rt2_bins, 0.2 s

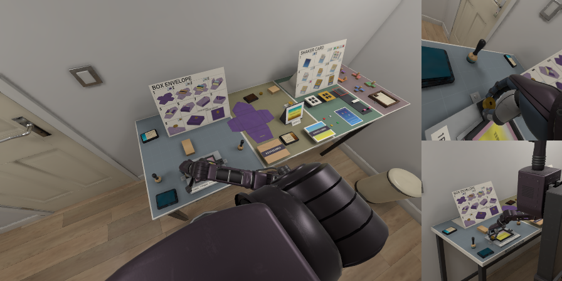R 371 -47 39, -1 0 -100, 92 40 0, 18, tips 11 25 104, 20 55 105, 6 55 105, -8 33 50, -18 33 45. Base. Head -29 57. Camera 111 -37 709, 47 -26 -84, -48 -88 0

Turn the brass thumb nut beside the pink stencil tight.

0 128 128 128 129 127 53 239 125 112 133 130 135 130 128 136 131 128 128 129 128 129 129 128 128 128 128 128
